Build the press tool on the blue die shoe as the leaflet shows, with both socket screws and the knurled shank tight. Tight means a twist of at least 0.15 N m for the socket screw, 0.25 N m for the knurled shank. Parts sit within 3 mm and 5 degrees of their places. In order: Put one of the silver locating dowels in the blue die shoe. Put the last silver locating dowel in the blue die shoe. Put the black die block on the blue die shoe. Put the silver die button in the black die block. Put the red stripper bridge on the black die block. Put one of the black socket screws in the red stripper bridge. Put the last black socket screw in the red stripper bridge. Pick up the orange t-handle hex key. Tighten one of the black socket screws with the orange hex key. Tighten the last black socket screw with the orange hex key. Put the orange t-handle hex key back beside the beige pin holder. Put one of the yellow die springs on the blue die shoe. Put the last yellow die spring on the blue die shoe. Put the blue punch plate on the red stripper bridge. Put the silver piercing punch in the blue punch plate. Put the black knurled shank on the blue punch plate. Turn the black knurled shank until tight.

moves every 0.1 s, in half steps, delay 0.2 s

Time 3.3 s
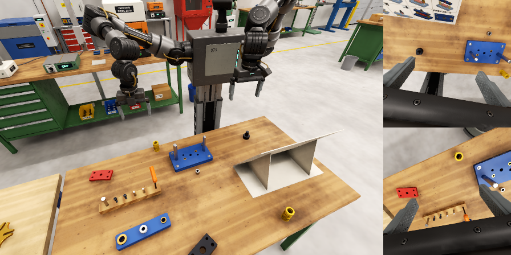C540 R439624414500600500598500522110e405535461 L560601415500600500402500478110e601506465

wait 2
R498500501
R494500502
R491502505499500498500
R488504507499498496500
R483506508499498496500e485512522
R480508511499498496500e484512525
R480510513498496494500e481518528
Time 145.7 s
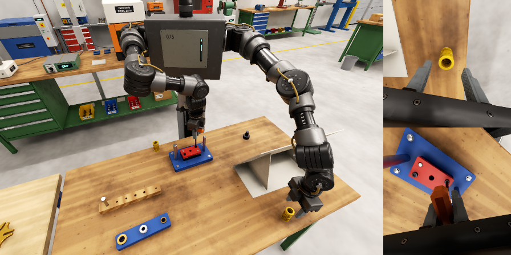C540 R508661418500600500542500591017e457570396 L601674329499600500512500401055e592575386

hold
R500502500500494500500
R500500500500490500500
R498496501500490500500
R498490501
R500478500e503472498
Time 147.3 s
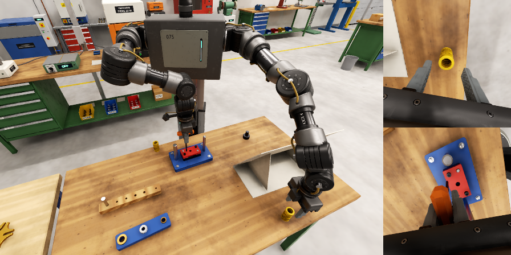C540 R492655398500600500461500592017e438555391 L601674329500600500512500401055e592575385

R419528404499384498500e457482501
R418530402499382498500
R419528404497386500500
R429526413497398500500e474516500
R440524427497414500500e474532503
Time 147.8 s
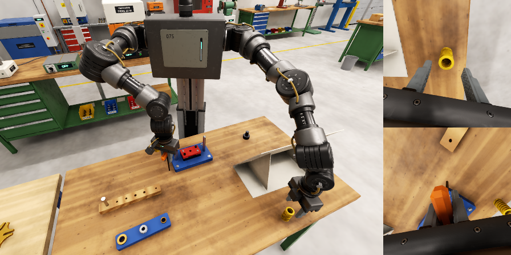C540 R472663374500600501401500517017e428553391 L601674329499600500512500401055e592575386

R461522457500444500500e481534505
R480518478498470501500e494526499
R491510492498488501500
R499504498
R500500500
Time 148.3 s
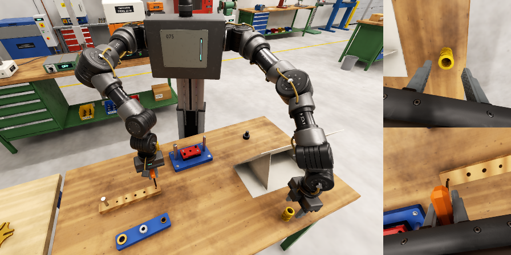C540 R461668360500600500407500464017e424559392 L601674329499600500512500401055e592575386

hold
hold
R500506500
R501512502e497522500
R501516502e497528500
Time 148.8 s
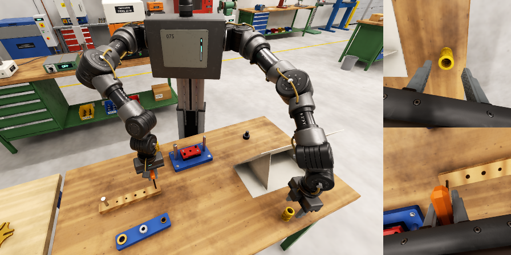C540 R461669360500600500407500463017e425559392 L601674329499600500512500401055e592575385

R501514502e496524501
R500508500
hold
hold
hold
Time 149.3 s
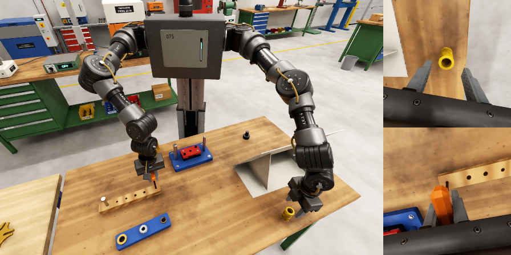C540 R461672360500600500407500464017e424564392 L601674329499600500512500401055e592575386

R502508499
R502516499
R500520500
R500516500
R500510500
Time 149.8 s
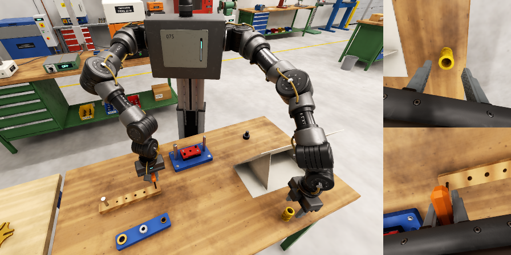C540 R461674360500600500407500463017e425566392 L601674329499600500512500401055e592575386

hold
hold
hold
R500502500502500499538
hold
hold
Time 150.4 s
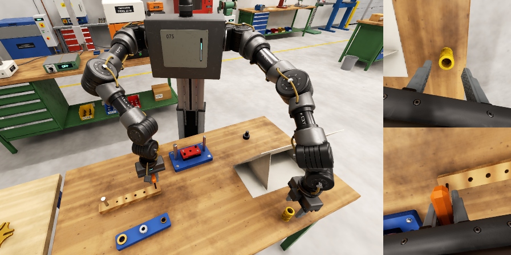C540 R461675360500600500407500463017e425567392 L601674329499600500512500401055e592575386

hold
R500500500
hold
R500498500 L500502500
R500486500 L500514503
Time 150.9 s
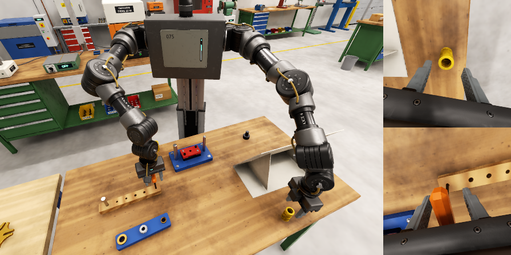C540 R461676360500600500407500463055e425567392 L601674329499600500512500401055e592575386

R500470500 L498530504
R500456500 L498544504
R500450500 L500552503
R498454501 L501544502
R498462501 L500530500
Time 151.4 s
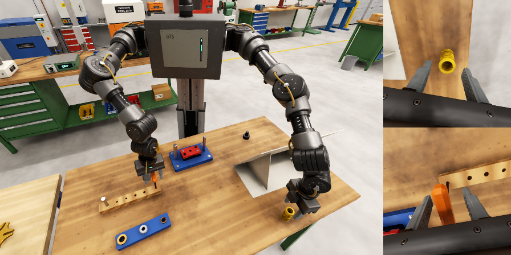C540 R461669360500600500407500464055e423561392 L601680329499600500512500401055e587583386

R500478503
L500504500
hold
hold
L500500500499500498460
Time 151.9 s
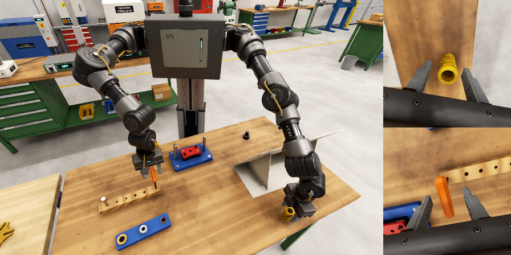C540 R461663361500600500407500464055e422557392 L601685329499600500512500401055e584588387

L500500500499500498460
R500500500 L500500500500500500460
L501500502500500500460
L500500500500500500462
hold
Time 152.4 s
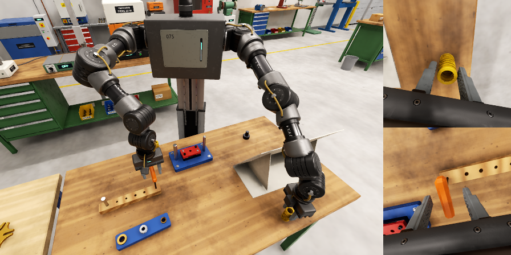C540 R461663360500600500407500463055e422557392 L601686329500600500512500401031e584588387

R500498500 L498498501
R500484500 L497490502
R498472501 L491480505
R499468508500504500500 L469470512500498500500
R498476520500510500500 L441468522
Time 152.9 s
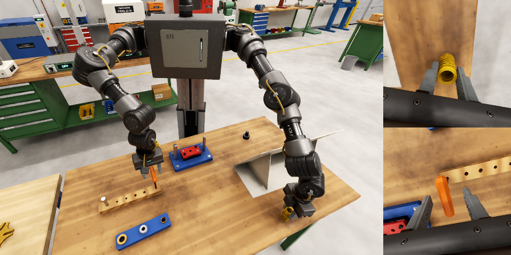C540 R461661360500600501407500464055e421555392 L600684330500600499512499401031e587585386

R493490546500526500500 L411462529
R487504574500542500500 L390462536
R484516602500556500500 L377462538
R481522617500564500500 L373464542
R480526623500568500500 L377466544
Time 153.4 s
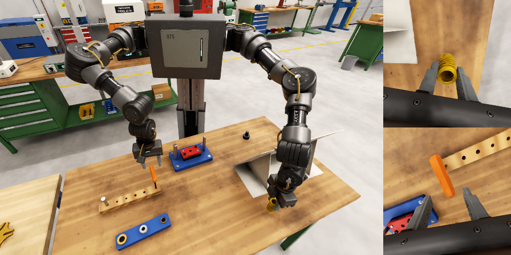C540 R459659374500600500401500490055e412556394 L579676336500600499512499401031e595572386

R481526625500570500500 L380466549
R482526626500572500500 L385466558
R484526625502572499500e481544512 L392464567
R483528623503570500500 L400464579
R484528615503564500500 L410464589
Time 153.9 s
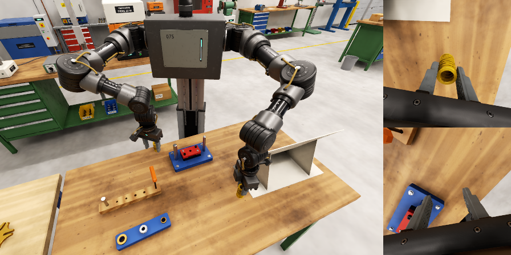C540 R454665405500600499412501548055e401566397 L549667349500600499512499401031e589567383

R486526595500554500500 L421464600e479482493
R490524571500542500500 L433464609e479482493
R495524542501524502500 L448466618e477486493
R498522520501510502500 L459466622e471478492
R498514504 L467466626e461464490
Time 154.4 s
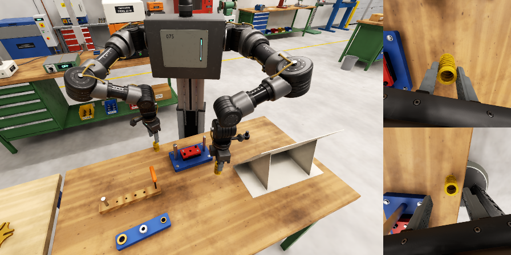C540 R451672426500600500439500579055e402577399 L530658374500600499512499401031e584563381

L472468626e451472490
L472470629e427466489
R500500500e500498500 L474470625e411462491
Re500502500 L477474610e409470495
L484484589e420488499
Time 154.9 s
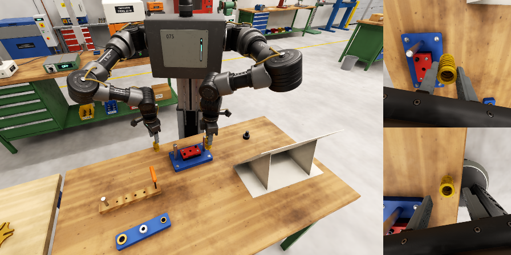C540 R451674426500600500440500580055e402579399 L522650405500600499512499401031e569554379

L489494557
L495504532
L497506512
hold
hold
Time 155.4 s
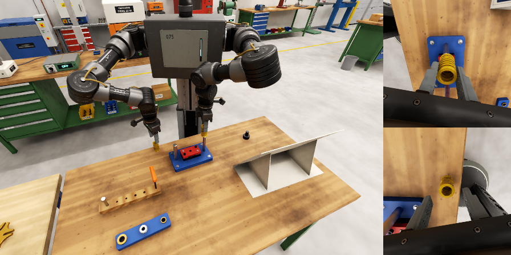C540 R450674426500600500440500580055e402579399 L519649419500600500512500401031e556554379

hold
L502506503
L505514503
L506520501
L502524499
L500536500
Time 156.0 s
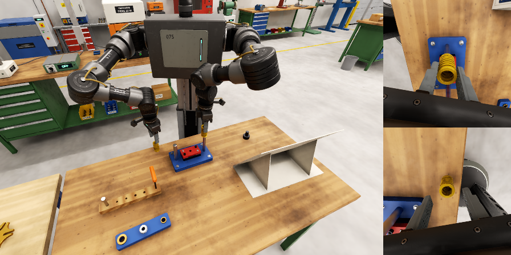C540 R450674427500600500440500580055e402579399 L520651419500600500512500401031e557557379

L500550500
L500560500
L500566500
L501566502
L501566502
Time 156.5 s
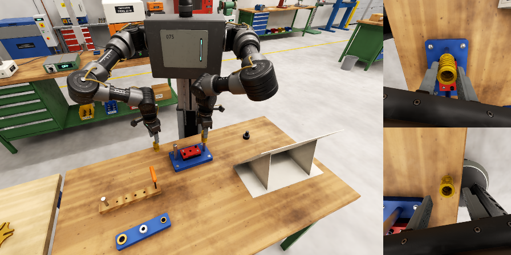C540 R450674427500600500440500580055e402579399 L520662419500600500512500401031e558570380

L501558502
L500548500e507538509
L500534500e503524508
L500524500
L498512501
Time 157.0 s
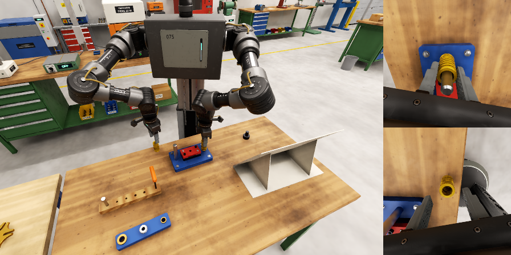C540 R451674426500600500440500580055e402579399 L520677419500600500512500401031e560581382

L500504500
hold
hold
L500502500500500500534
hold
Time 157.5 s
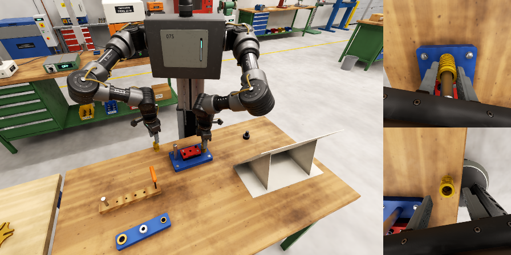C540 R451674427500600500440500580055e402579399 L520679419500600500512500401031e561583382

hold
hold
hold
hold
R500506500 L501492502
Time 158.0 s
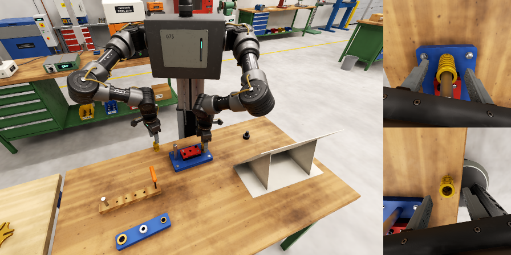C540 R451674427500600500440500580055e402579399 L520680419500600500512500401065e561583383

R501522502 L500478500
R501538502 L500462500
R501548502 L500452500
R500546500 L500452500
R500534500 L500458500
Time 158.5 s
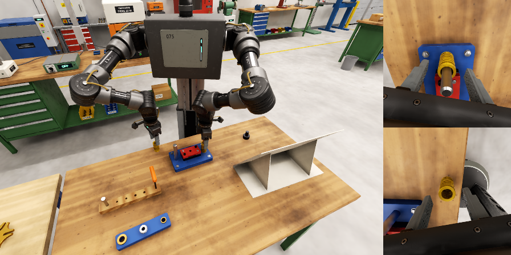C540 R451680427500600500440500580055e401585401 L520673419500600500512500401065e560578381

R500520500 L498470501
hold
hold
hold
R500500500500500500460
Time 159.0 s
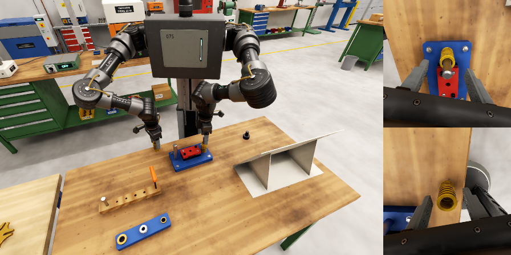C540 R451685427500600500440500580055e401589403 L520667419500600500512500401065e559572380

R500500500500500500460
R500500500500500500460
R501500502500500500460
hold
hold
R500498500 L500496500
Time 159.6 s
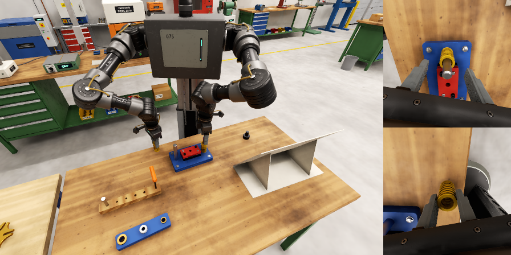C540 R451685427500600500440500580031e401589403 L520667419500600500512500401065e559573380

R500488500 L500484500
R500474500 L500468500
R502448499e507454479 L503464500
R506424498e516434472 L507468502500494500500
R517398489500500500500e527412466 L525480509502476499500
R531386478e538394465 L544492514502456499500
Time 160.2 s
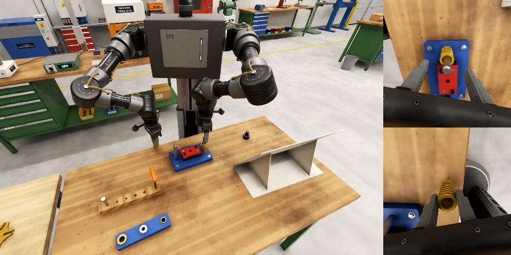C540 R451678426500600500440500580031e402581400 L520661419500600500513500401065e559567379

R553392461e555390467 L567504521500436500500
R575410446e565402472 L578514525500422500500
R593434431 L575520525500426500500
R600454426 L558522518500442500500
R590470434 L534524511500466500500
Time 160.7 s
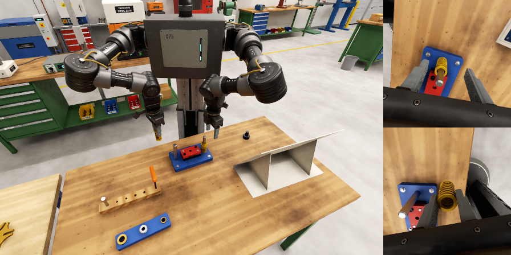C540 R463654418500600500440500580031e416557393 L534661423500600500557500418065e570569380

R573480445 L512522503
R547492463 L501514502499496498500
R524502481
R508504494 L498500501500500500500
hold
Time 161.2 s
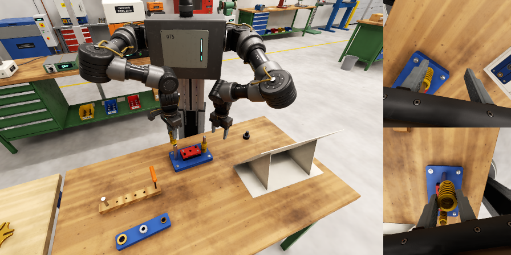C540 R481648404500600500440500580031e428554391 L540666425500600500573500432065e575574381

hold
hold
R500508500
R500516500
R500522500
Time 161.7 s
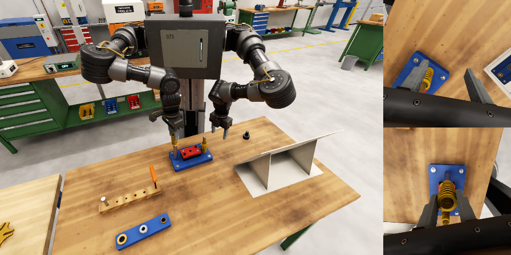C540 R482649404500600500440500580031e428555391 L540666425500600500573500432065e575574381

R501524502
R501536502
R501550502
R502560499e507542502
R502564499
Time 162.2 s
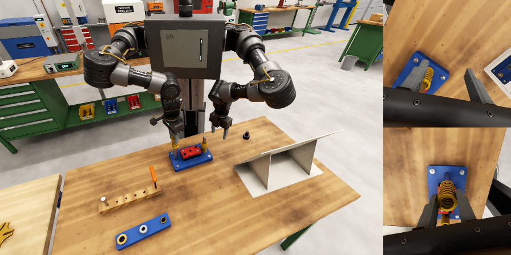C540 R482656404500600500440500580031e429562391 L540666425500600500573500432065e575574381

R503566500
R501566502
R501558502
R501550502
R503536500
